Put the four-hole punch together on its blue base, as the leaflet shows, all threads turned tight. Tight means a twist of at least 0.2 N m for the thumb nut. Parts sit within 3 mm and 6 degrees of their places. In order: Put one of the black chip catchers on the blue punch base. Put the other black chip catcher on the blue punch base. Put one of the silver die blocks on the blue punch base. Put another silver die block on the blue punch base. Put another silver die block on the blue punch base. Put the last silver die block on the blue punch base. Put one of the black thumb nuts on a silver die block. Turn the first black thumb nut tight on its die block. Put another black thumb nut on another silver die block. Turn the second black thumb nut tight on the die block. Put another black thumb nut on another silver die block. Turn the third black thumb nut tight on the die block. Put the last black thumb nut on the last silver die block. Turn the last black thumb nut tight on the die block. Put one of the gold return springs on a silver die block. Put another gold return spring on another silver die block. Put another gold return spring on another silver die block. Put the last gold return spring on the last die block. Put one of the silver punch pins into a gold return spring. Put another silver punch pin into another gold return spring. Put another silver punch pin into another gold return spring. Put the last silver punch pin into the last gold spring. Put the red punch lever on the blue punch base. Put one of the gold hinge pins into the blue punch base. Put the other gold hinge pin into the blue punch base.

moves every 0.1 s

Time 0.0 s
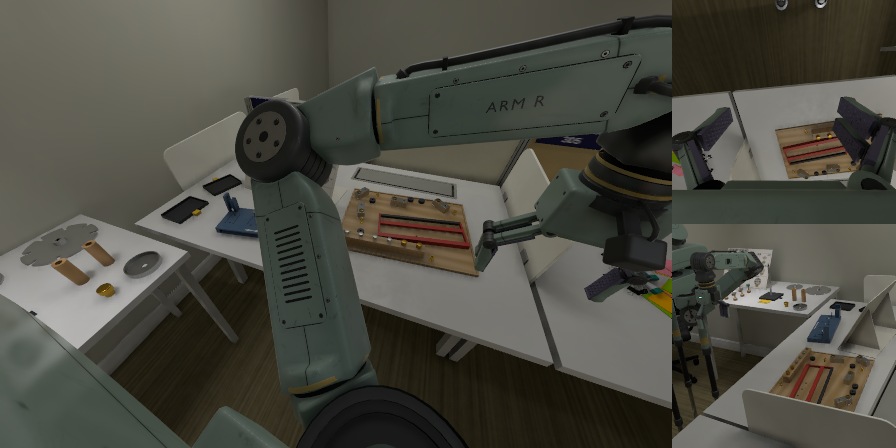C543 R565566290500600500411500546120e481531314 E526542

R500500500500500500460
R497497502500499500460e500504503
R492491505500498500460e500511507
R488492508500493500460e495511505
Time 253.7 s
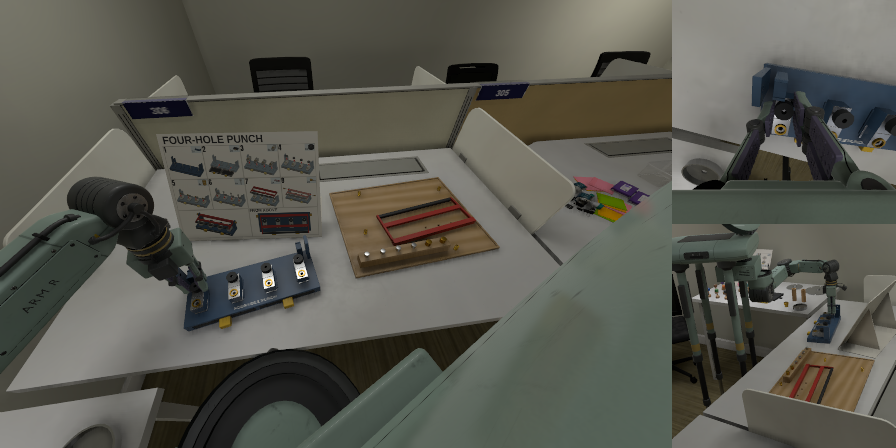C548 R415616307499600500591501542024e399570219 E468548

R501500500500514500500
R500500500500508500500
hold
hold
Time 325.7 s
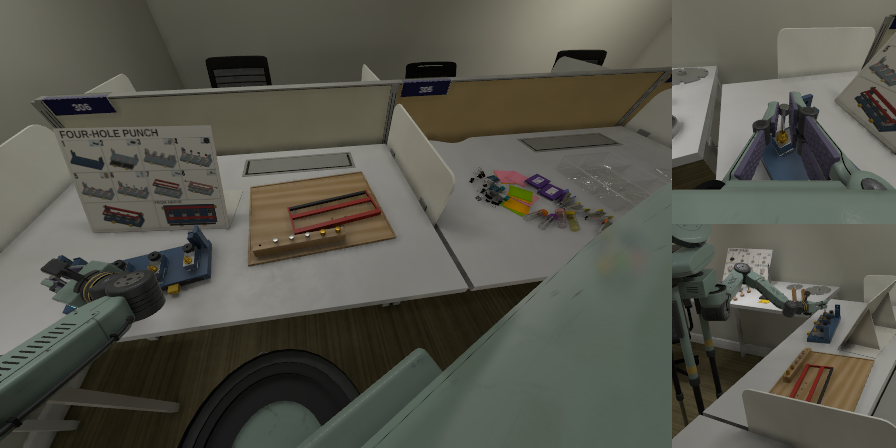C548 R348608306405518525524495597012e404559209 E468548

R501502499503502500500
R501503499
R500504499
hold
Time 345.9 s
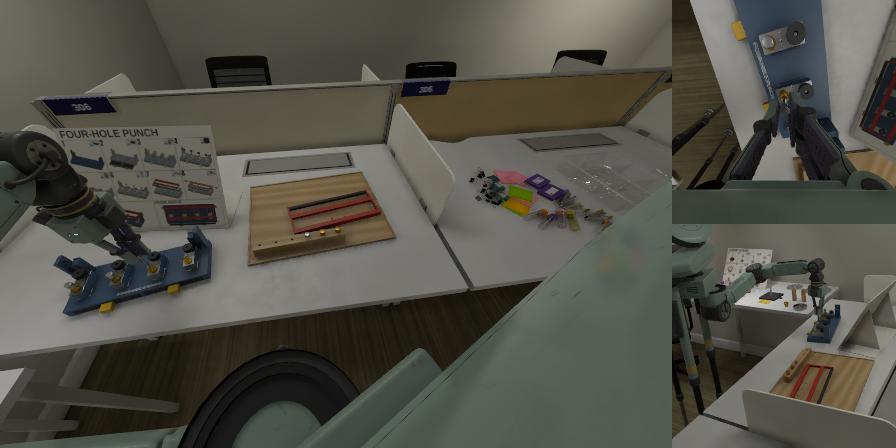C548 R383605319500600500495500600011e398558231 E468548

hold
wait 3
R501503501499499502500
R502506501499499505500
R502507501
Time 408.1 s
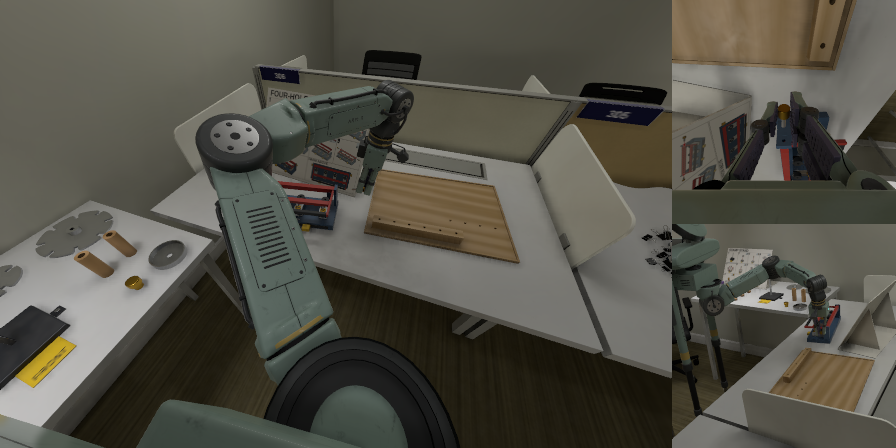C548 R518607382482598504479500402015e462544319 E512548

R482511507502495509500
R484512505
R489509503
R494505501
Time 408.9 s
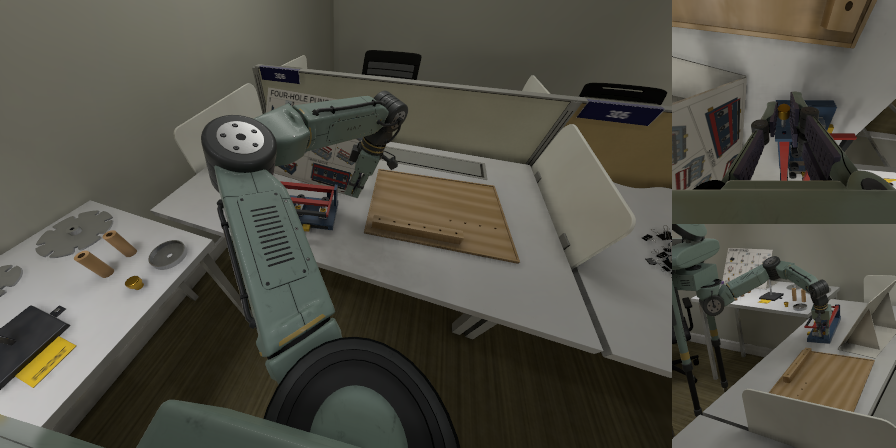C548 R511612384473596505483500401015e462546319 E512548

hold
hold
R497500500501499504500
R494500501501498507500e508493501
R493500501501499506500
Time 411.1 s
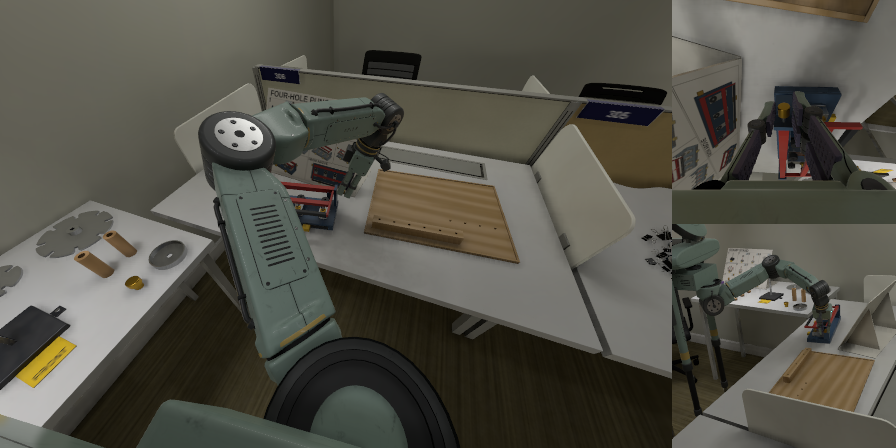C548 R505612385466594506485501401021e462544318 E512548

hold
R505500499
R513500498
R513501494
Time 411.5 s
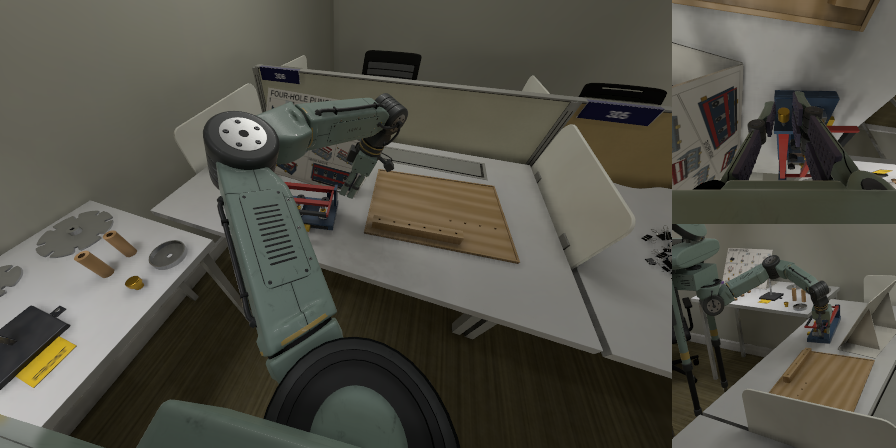C548 R508612384467594506485501401021e463544319 E512548

R505502488
R496502488e489504496
R492501494e489509498
R491501499e491509499
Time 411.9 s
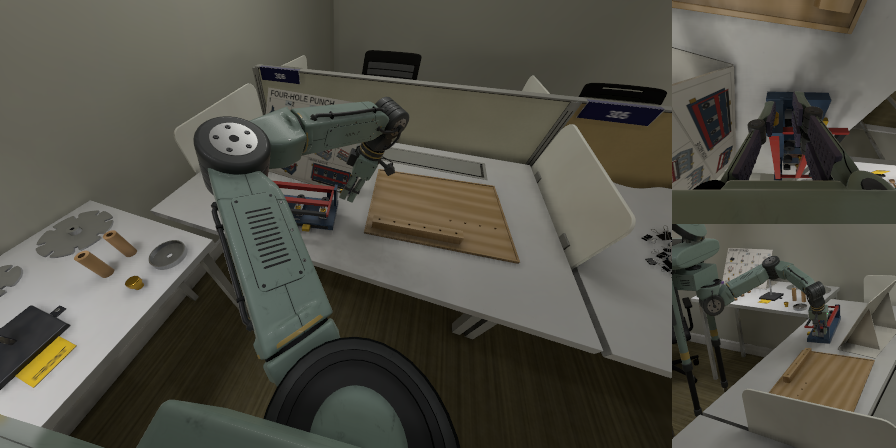C548 R507613381467594506484501401021e460546318 E512548

R492501501e495504499
R493500501
R495500501
hold
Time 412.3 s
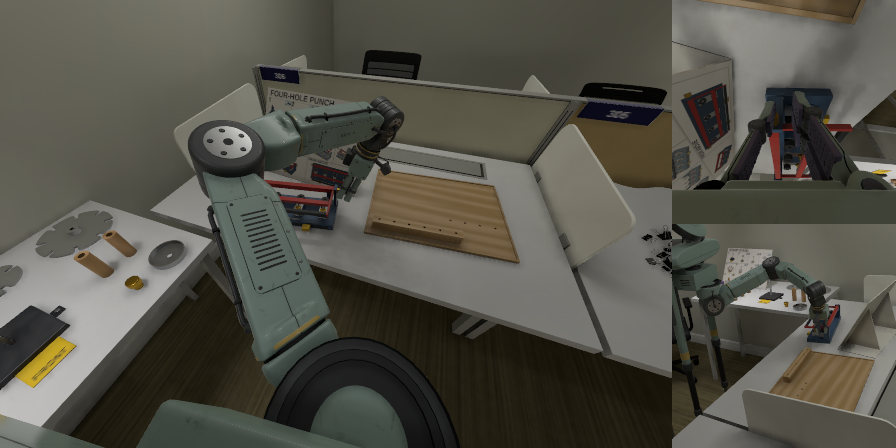C548 R505613381467594506484500401021e458547318 E512548

hold
R503491500
R507480498500500500540
R510466493500500500540
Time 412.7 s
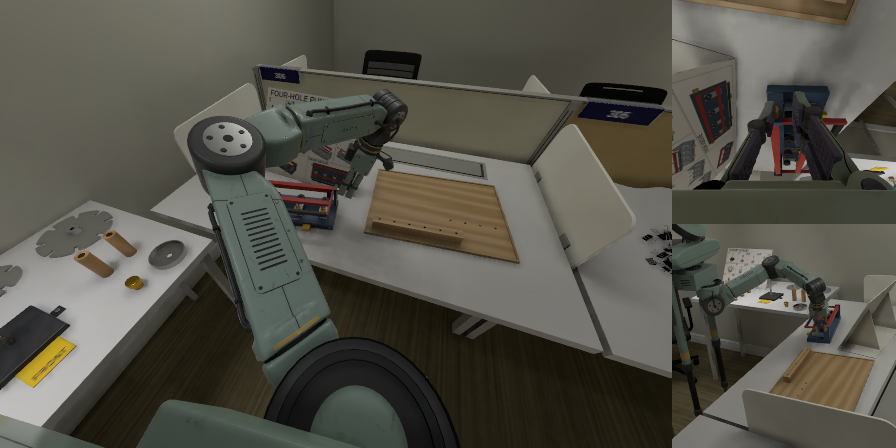C548 R506607380467594506484501401023e459545317 E512548

R510457487500500500540e506476492
R510456485500500500540
R508460485500500500536
R506471489
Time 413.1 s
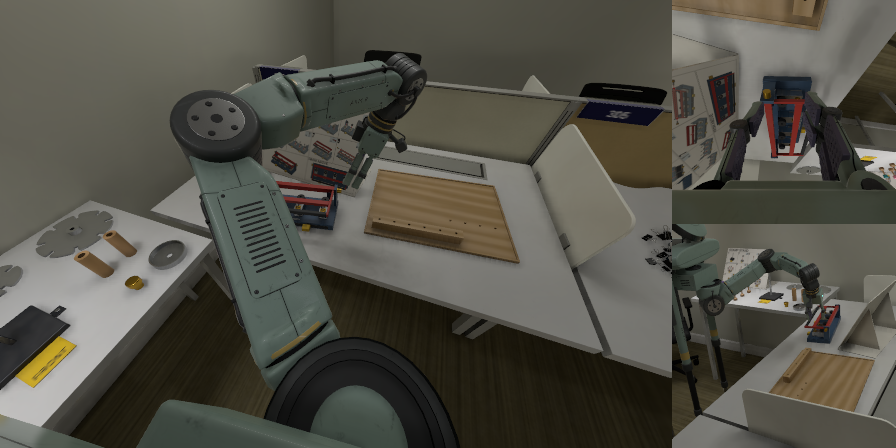C548 R510590375467594506484501401056e460536314 E512548

R504480493
R502490497
R501497499
hold
hold
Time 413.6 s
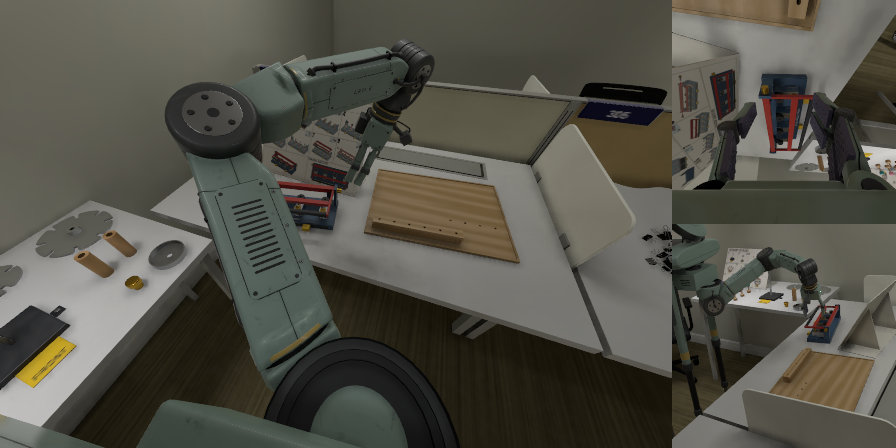C548 R511586373467594506484501401070e461534313 E512548

hold
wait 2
R498510504500500500460
R496522508500500500460
R493534513499500500460e498515507
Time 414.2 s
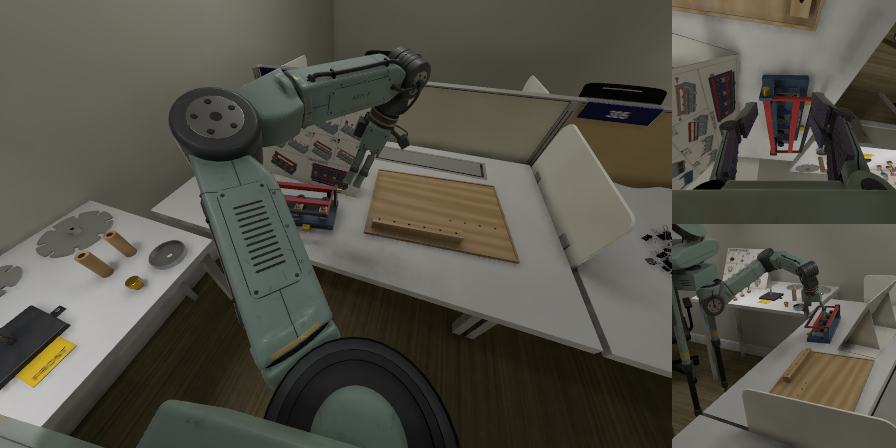C548 R510591375467594506484501401063e460536314 E512548

R492539515500500500460e499517509
R493538514500500500465e498517508
R495533510
R496528505
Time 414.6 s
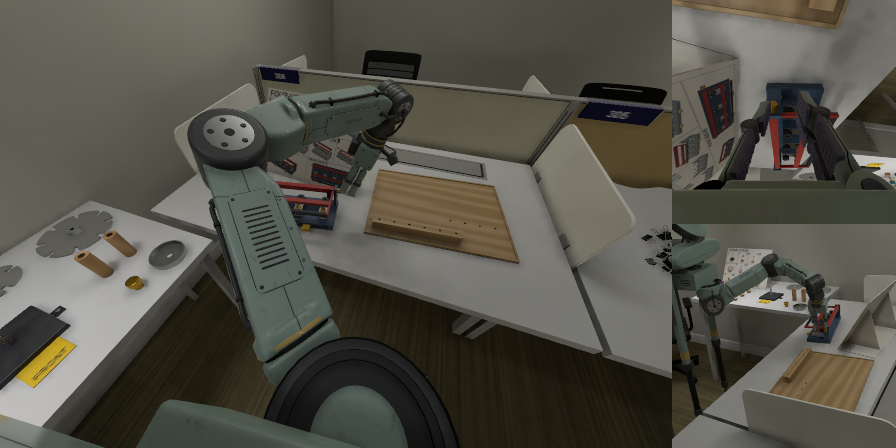C548 R507606380467594505484499401029e460543317 E512548

R498523502501500500500
R497515501
R495508501
R495502501
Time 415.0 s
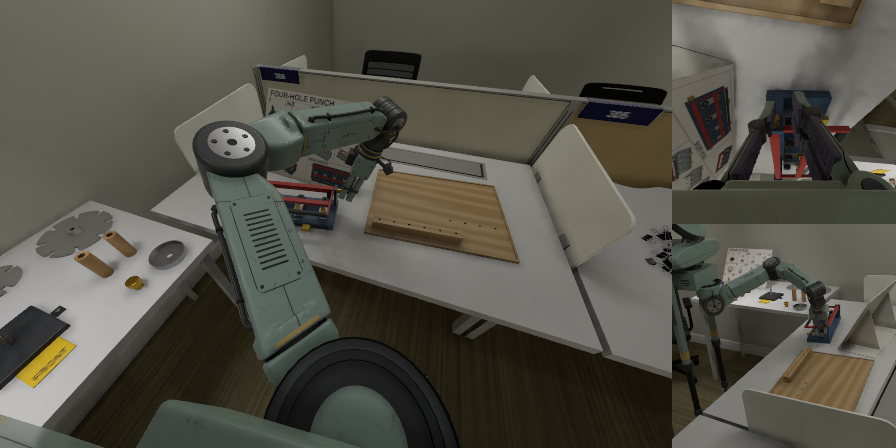C548 R506613381466594505485500401020e459547318 E512548

R496500500
R497500500
R496500501
R496500501
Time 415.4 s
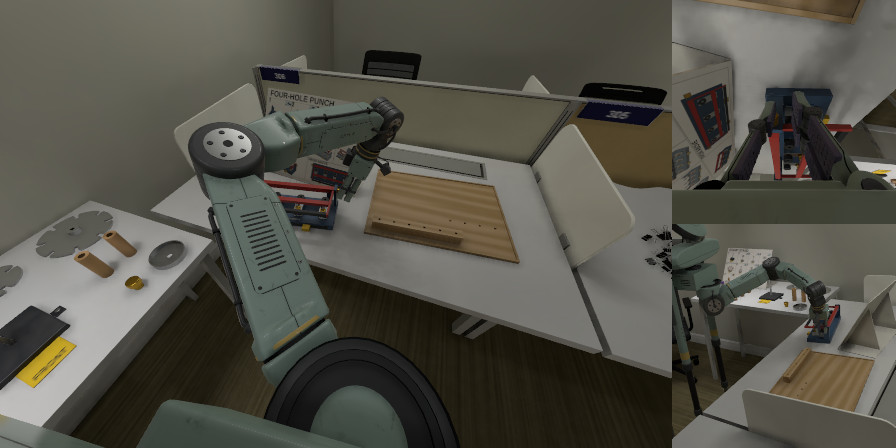C548 R505613381467594506484500401020e458547318 E512548

R495500501
hold
hold
R502493500
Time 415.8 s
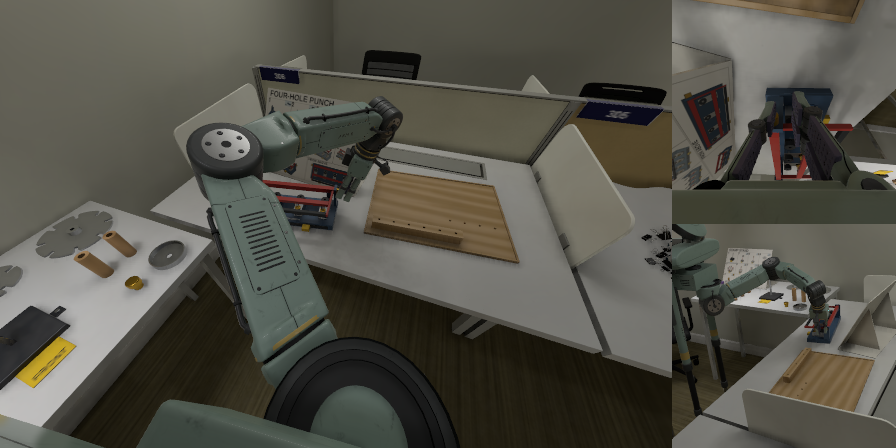C548 R504613381467594506484500401020e457547317 E512548

R508483498500499501540e508490500
R511467493500499501540e509480496
R511456487500500500540e506476492
R510452484500500500540e504476490
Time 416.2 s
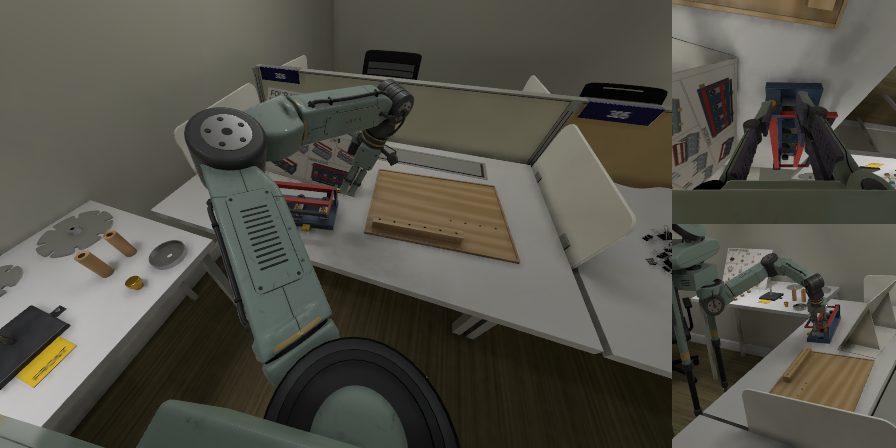C548 R508601378467594506485500401033e460541316 E512548

R508458485500500500537e504479491
R507469489
R504480492
R502490496
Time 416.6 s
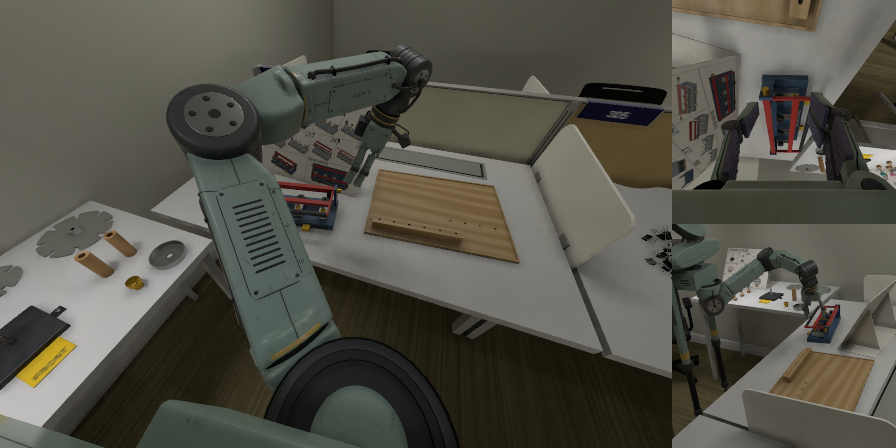C548 R511587373467594506484501401068e461534313 E512548

hold
hold
hold
hold
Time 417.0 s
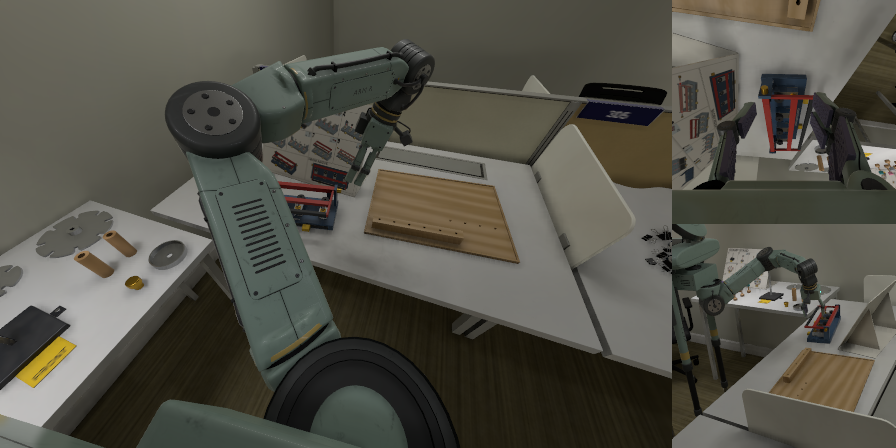C548 R511586373467594506485501401070e461534313 E512548

hold
hold
hold
hold
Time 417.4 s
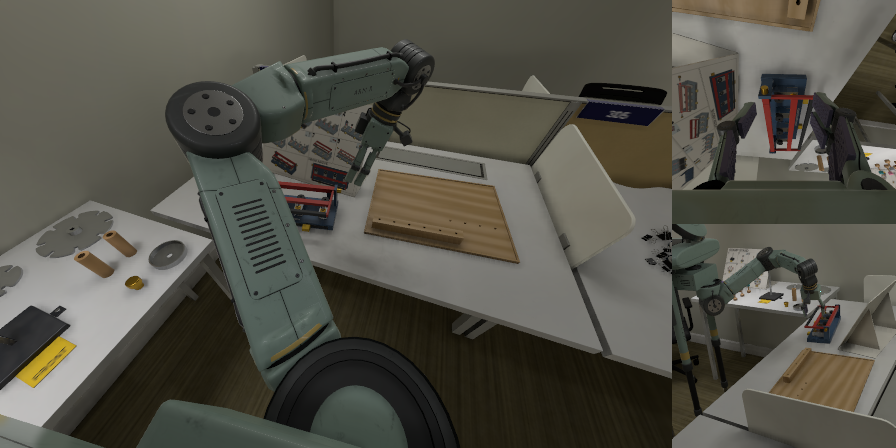C548 R511587373467594506485500401070e461534313 E512548

hold
hold
hold
hold
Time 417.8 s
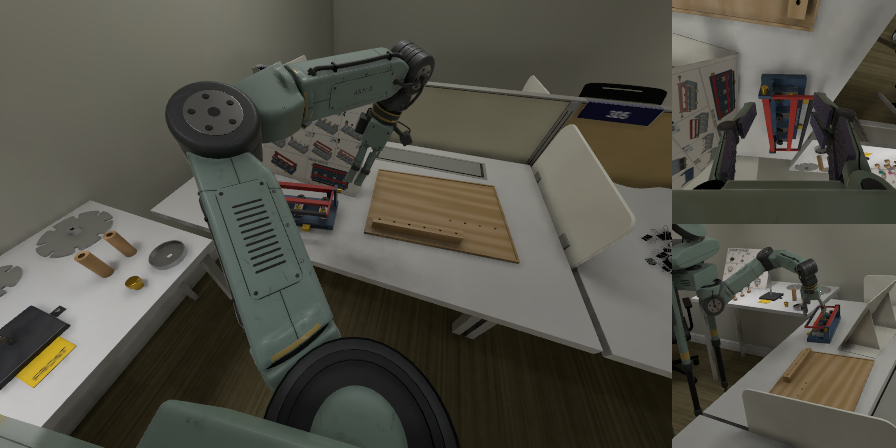C548 R511587373467594506485500401070e461534313 E512548

done
